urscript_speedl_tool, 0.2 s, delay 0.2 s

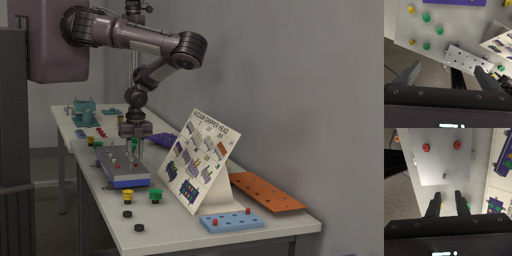R -177 503 1640, 0 100 0, 93 0 36, 28. L -240 147 2062, 0 100 0, 64 0 -77, 110. Base. Camera 640, 1 23 97, 100 -4 0

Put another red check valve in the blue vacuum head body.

speedl(in_tool([-0.222, 0.094, 0.020, 0.00, 0.00, 0.00]), a=5) # right
rq_move(191) # right
speedl(in_tool([0.000, 0.000, 0.000, 0.00, 0.00, 0.00]), a=5) # left
rq_move(0) # left
set_base([0.000, 0.000, 0.00])
